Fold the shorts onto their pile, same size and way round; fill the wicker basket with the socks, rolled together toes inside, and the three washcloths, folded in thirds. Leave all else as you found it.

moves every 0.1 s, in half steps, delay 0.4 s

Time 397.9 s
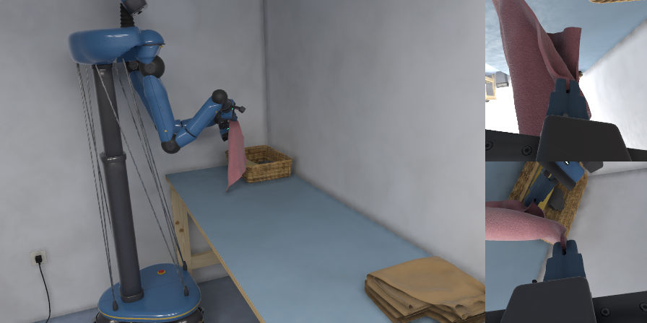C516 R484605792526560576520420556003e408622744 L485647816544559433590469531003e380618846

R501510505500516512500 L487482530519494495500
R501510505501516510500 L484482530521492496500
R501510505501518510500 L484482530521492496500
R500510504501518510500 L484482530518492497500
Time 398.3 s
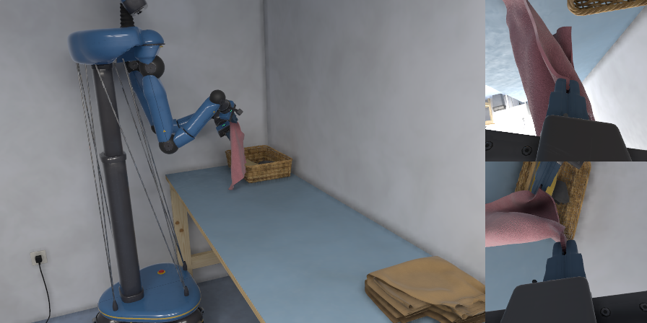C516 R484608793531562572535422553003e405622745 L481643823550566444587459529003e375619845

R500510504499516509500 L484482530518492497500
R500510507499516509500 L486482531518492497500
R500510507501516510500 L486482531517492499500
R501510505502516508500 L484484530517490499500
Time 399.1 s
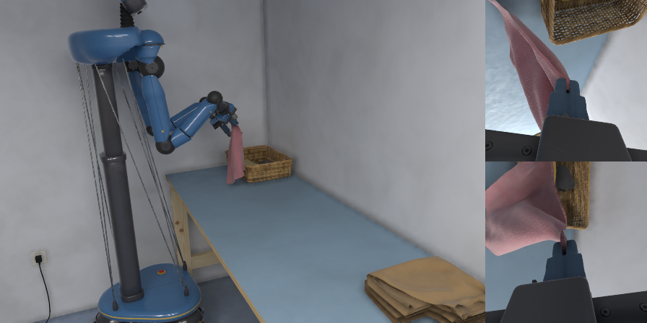C516 R484612796538567564558429540003e401623745 L475635837558576470582448525003e368621844

R501510505501518505500 L484482530517488499500
R501510505503516506500 L484480530514488499500
R499510506503516506500 L484480530514488499500
R499510506501516505500 L483480532514488499500
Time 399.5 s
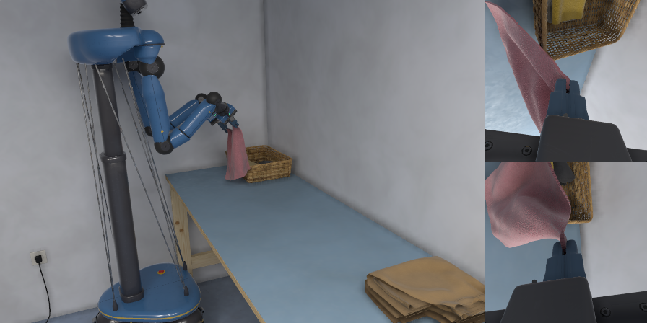C516 R485615797541569559566432532003e399623745 L472631843561578485579444525003e365622844

R501510505501516505500 L483482532514486499500
R501510505501516505500 L483482532514486499500
R501510505501516505500 L482480531514486499500
R501510505501514505500 L483480529513484501500
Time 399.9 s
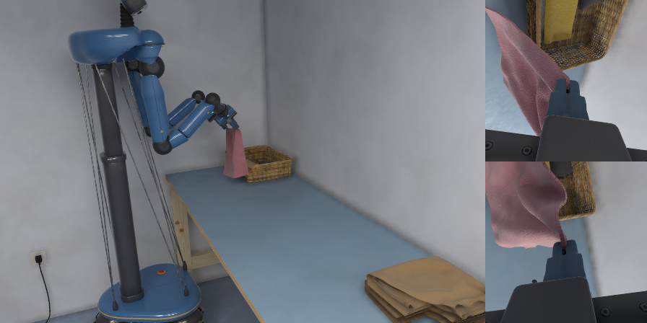C516 R485617799545570555573435522003e397623745 L468627850562579500576440525003e364622843

R501508505502514504500 L484482528512486500500
L492488518507492500500
R500500500502504501500
hold
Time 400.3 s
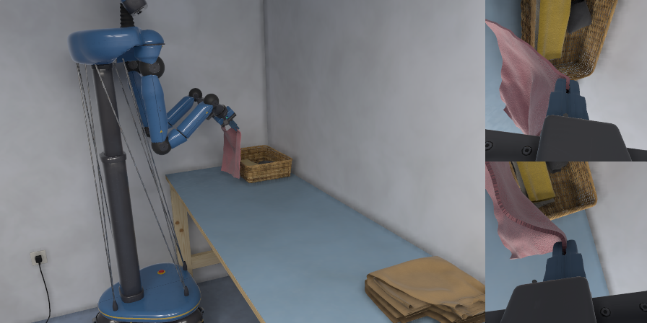C516 R485619800549571550577438513003e396623744 L464623857561578515573437526003e362622843

hold
hold
hold
hold
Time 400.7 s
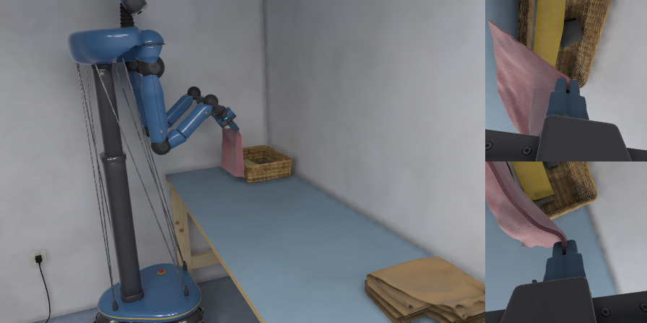C516 R486621801551572548579439507003e396623744 L462620861560577523572436527003e363622843

hold
hold
hold
hold
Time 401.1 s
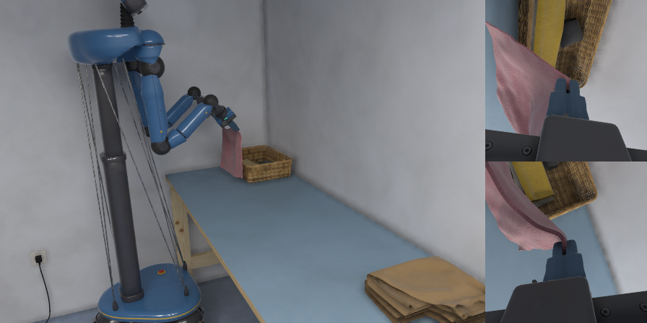C516 R486621801551572548579439507003e396623744 L462621861560577523572436527003e363622843

hold
hold
hold
hold
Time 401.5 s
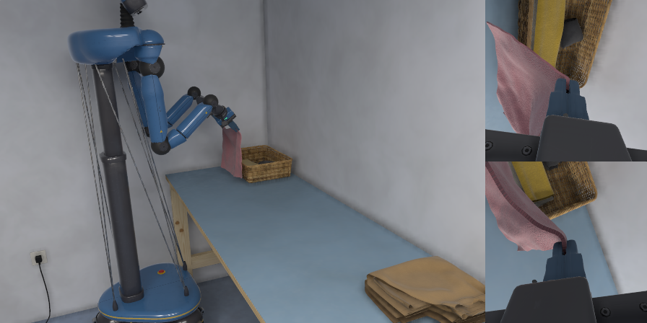C516 R486621801551572548579439507003e396623744 L462621861560577523572436527003e363622843

hold
R500502512 L499500513
R502502524498500499500 L500502528501498498500
R505502535496500500500 L502502540
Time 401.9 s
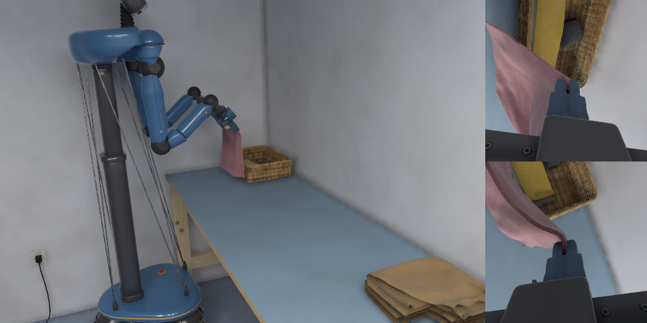C516 R486621801551572548579439507003e396623744 L462621861560577523572436527003e363622843

R506502541496500500500 L502502548
R507504544497500498500 L503504550
R507504544497500498500 L502504552
R504504540497500498500 L502504548
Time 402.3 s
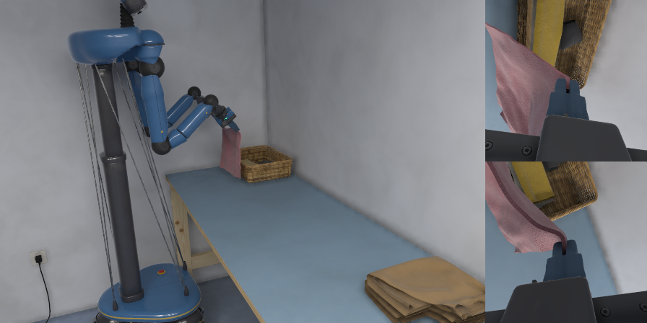C516 R486621803551572547579439507003e397623745 L462621864560577523572436528003e362622843

R505504535497498498500 L502504540
R504506525 L501504531
R501506517498500499500 L502506520
R499512506499500502500 L501512510
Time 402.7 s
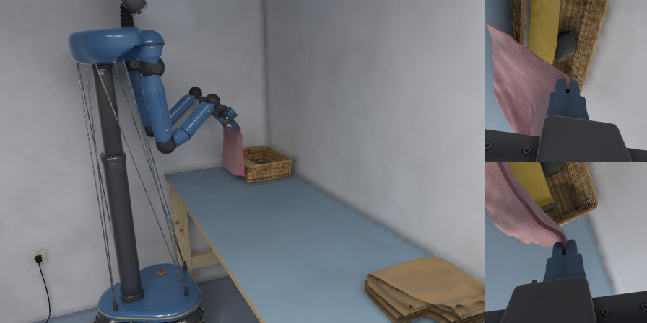C516 R488622812552573545578439510003e402622748 L463622875560577524571436528003e364622845

R499518502 L499518502
R498524499499500502500 L497524498499500502500
R497526498498500503500 L497526498
R491526495 L493526496499500502500
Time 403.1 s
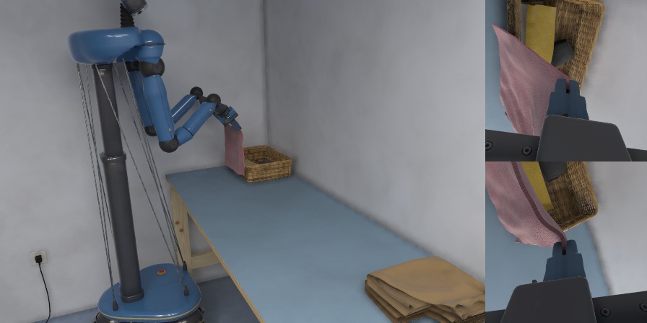C516 R488623819552573543578438512003e404622751 L464623882560577524571436528003e365621847

R485524494500500504500 L485526494498500503500
R476524490499498506500 L476524490497500505500
R468524488497498505500 L468524488497500505500
R464526486498498503500 L464526486497500505500
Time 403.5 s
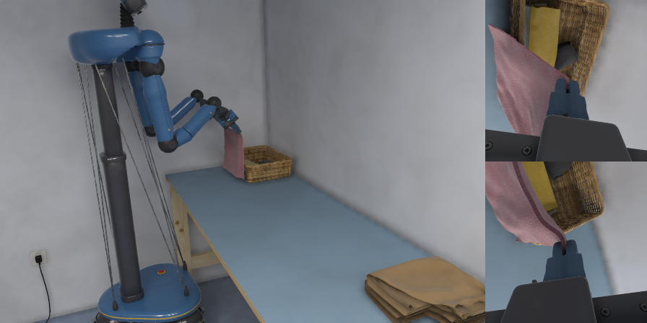C516 R488628819550575543579440513003e403622750 L463628882559577523572436528003e362622846

R463528485499498506500 L463528485500498504500
R463530485499498506500 L464530486499498506500
R464532486497498505500 L464532486497500505500
R467536485497498505500 L464534486497500505500
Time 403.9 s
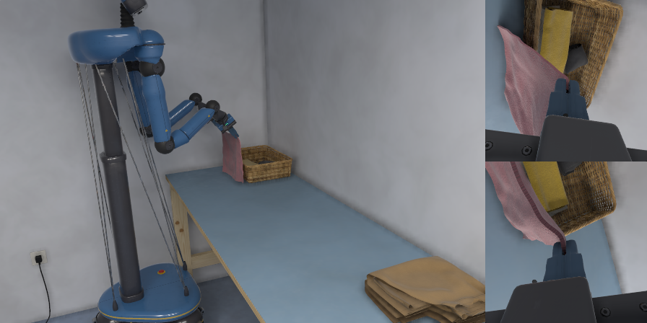C516 R483634817548577542581442514003e399623747 L459634880556580522574440529003e357622844

R467534485499500506500 L466534487497500505500
R477522491500500504500 L479522492
hold
hold
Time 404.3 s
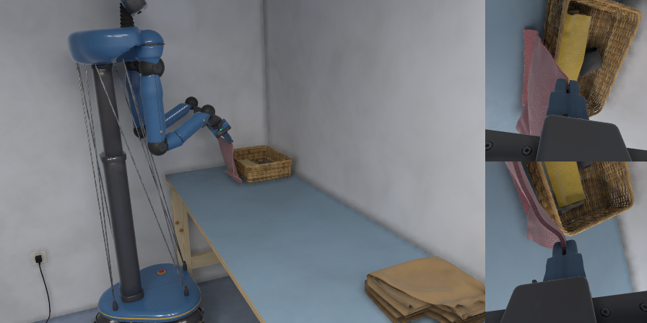C516 R475641814544579542582446516003e392623741 L451641877553582521576443530003e349623842

hold
hold
hold
R482516492498500503500 L482516492500500504500
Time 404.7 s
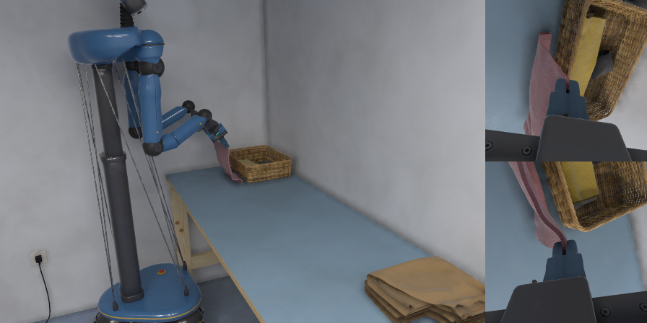C516 R470645812542581542584448517003e388622738 L446645875551584520578445531003e344622840

R464534486497498505500 L465534484499500506500
R458542484499498506500 L459542483497500505500
R457542482499498506500 L458542484497500505500
R457542482496498507500 L458544484498500508500
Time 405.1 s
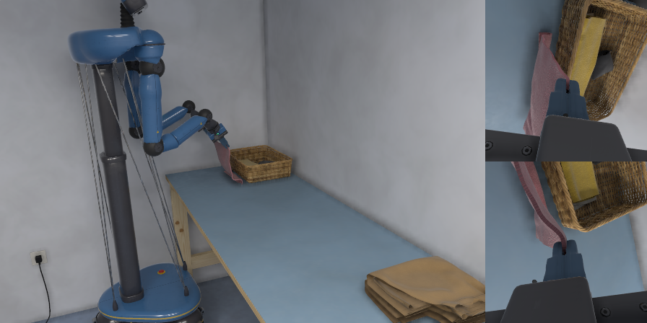C516 R471646812542581542584448517003e388622738 L446645875551584520578445531003e344623840

R458542484496498507500 L459544483498500508500
R460542485499498506500 L459544483496500507500
R459544483499498506500 L459542483497500505500
R459542483498498508500 L459542483499500506500
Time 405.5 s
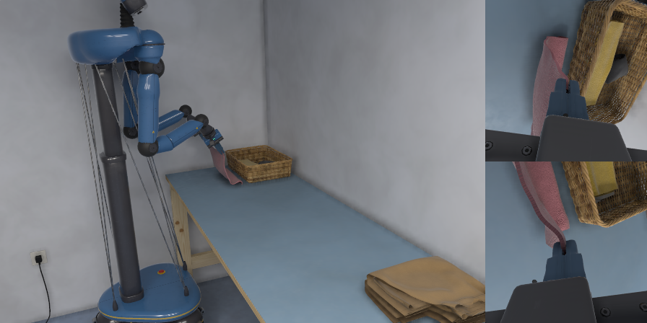C516 R463654808538583541586452519003e382621732 L438654872548586518580449531003e336621837

R459540483499498506500 L459540483499500506500
R459540483497498505500 L458540484497500505500
R457540482496498507500 L458540484496500507500
R458540484498498508500 L458540484498500508500
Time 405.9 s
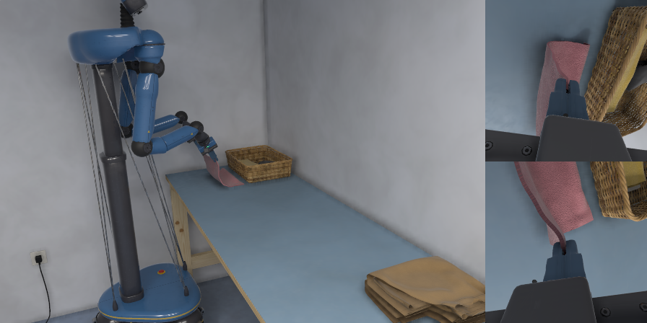C516 R454663805534585540587456521003e376619726 L429664869543589517582454533003e328620835

R458540484499498506500 L459540483498500508500
R456540483499498506500 L457542482496500507500
R457538482499498506500 L459540483497500505500
R459538483497498505500 L458538484499500506500
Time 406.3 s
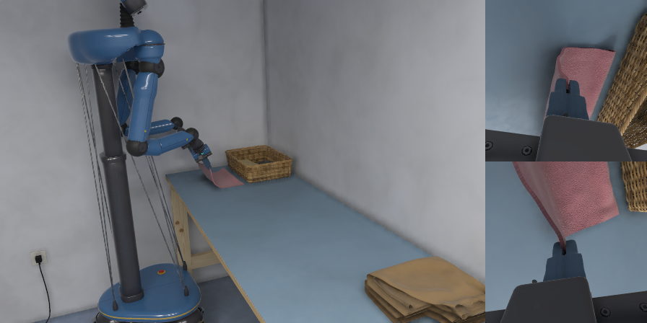C516 R444672801529588538589460523003e373617720 L420673865539591515584458533003e320617833

R461538484497498505500 L458536484499500506500
R463536485 L463536485
R464532486 L464534486
R464532486501500503500 L466532487499500502500
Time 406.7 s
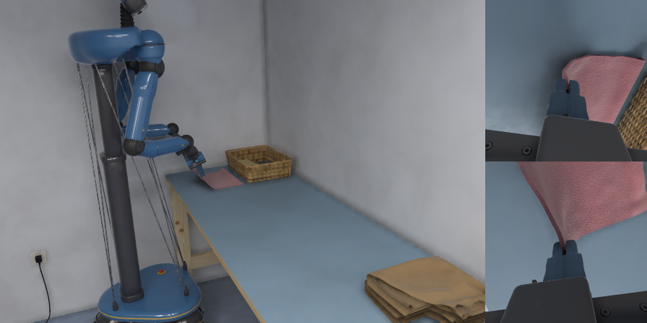C516 R435681797525589538590465524003e371615714 L411682861535593513586463534003e314615832

R466532487 L469532486
R469530489 L470530487
R469528489 L470528487
R474524489 L474524489
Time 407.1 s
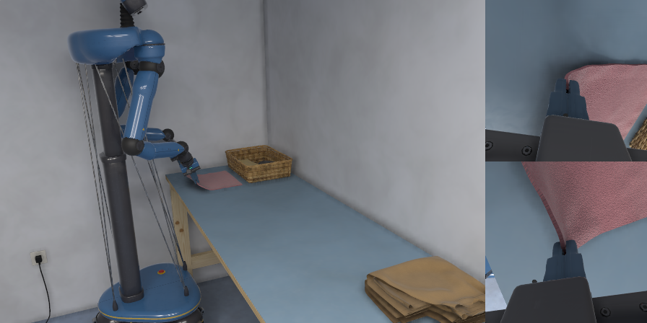C516 R427689794523590537591467526003e372613709 L402690858533594513587465534003e309612831

R482518492 L481518493
R490510497 L490510497
hold
hold
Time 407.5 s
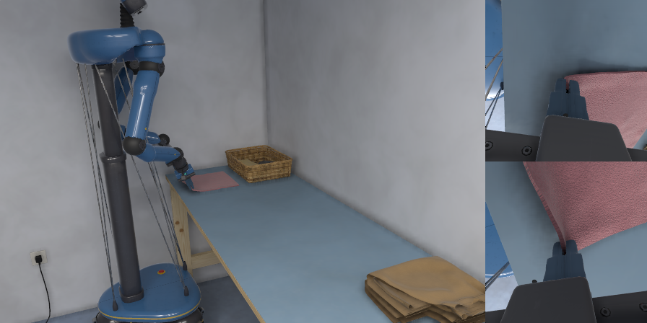C516 R420696791522590537591467525003e376611703 L395696855532594513587466534003e305610832

hold
R497500501498500499513 L498500499500500500513
R496500500498500499522 L497500498500500500522
R495498497 L494498499
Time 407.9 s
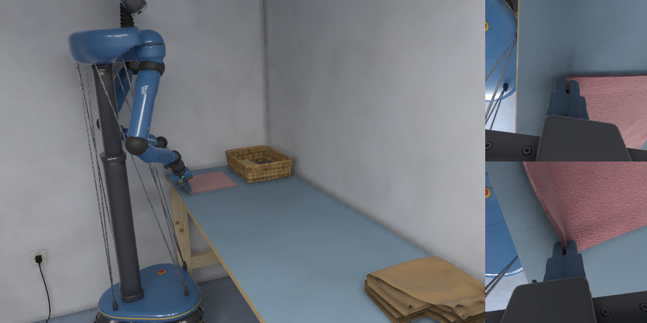C516 R417699790522590537591467525003e378611702 L393699854532594513587465534003e303609832

R495496497500500500527 L496496500500500500527
R497496498 L497496498
R498492499499500502508 L498492499500500500517
R498482499 L498482499499500502500
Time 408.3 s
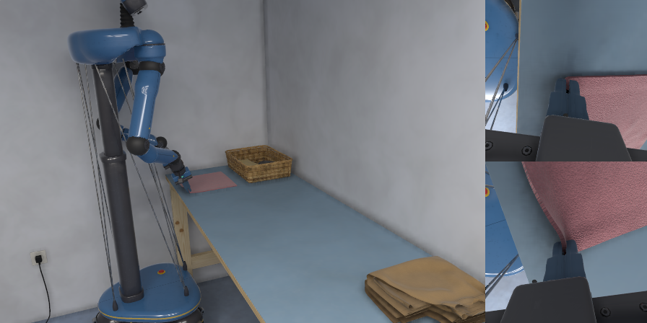C516 R417699790523590536591467526004e379611701 L392699854532594513587465534003e303609833

R498474499495498501503 L500474500498500503503
R500464500491498504500 L500464500497500505500
R502458504488498505506 L502458501498500508505
R511456509484498504500 L512456503496500511500
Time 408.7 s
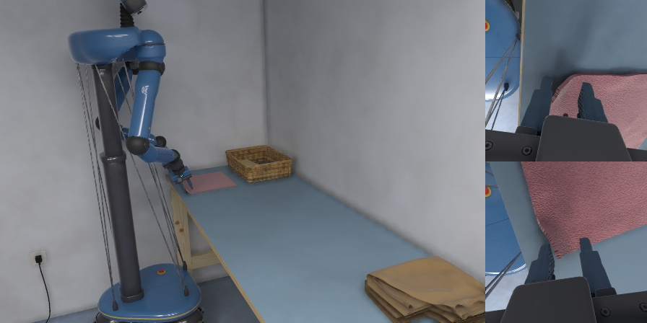C516 R416697790522591536591468526033e380610700 L392697854532594513587465534033e302608833

R521458515482498508504 L526458504495500513505
R532464521481498509500 L537464508494500515500
R539474525479496508503 L543474509494500515503
R539490525481498509500 L545490510495500516500
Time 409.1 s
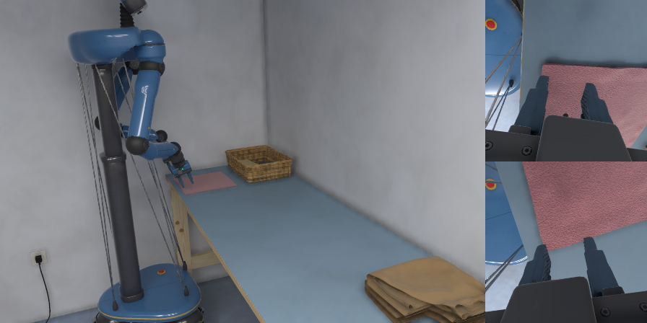C516 R416689790519594529591472529042e379610700 L392689854528596511589470535041e301608831

R536504521482498510500 L542504508494500518500
R534512520484498511500 L540510507493500517500
R533514519484500511503 L537512508494500515503
R528512516488500509500 L531512507496500511500
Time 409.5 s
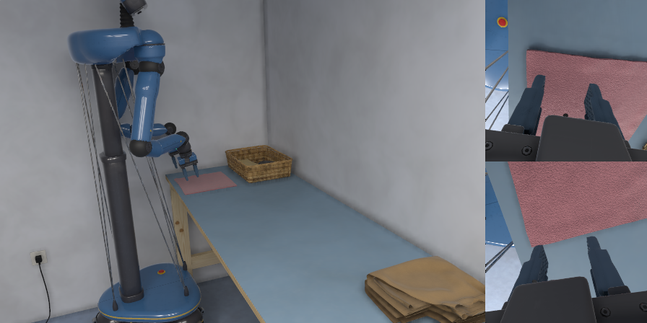C516 R423682795513598516592483535049e379616713 L400682855517598507591482536049e311613833

R522510513491500507500 L525510505497500510500
L512506503
R502500501497500501500
hold
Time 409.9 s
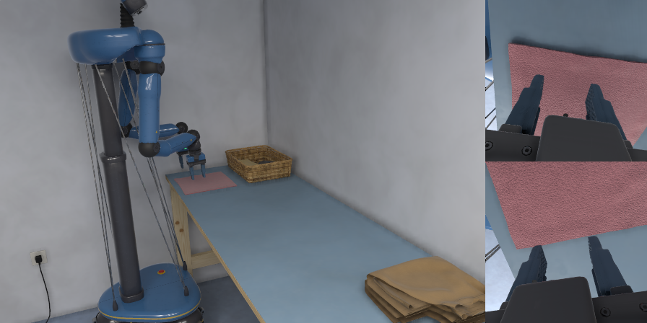C516 R431685799504600504593495537052e385621728 L409685857505600502593494536052e327619836

hold
hold
hold
R502514501 L501514503
